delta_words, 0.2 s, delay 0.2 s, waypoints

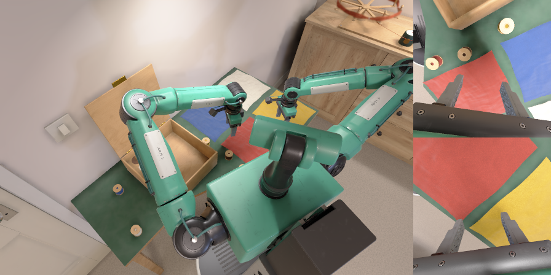R 349 907 737, 0 100 -1, -20 1 98, 64. L 92 849 651, -1 100 0, -20 0 98, 64. Base. Camera 1019, -2 82 58, 100 2 0

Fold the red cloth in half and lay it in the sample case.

R left 25 down 10 away 3 ccw 16 close 9 L right 32 down 32 near 21 ccw 16 tipright 1 close 9 B500499500
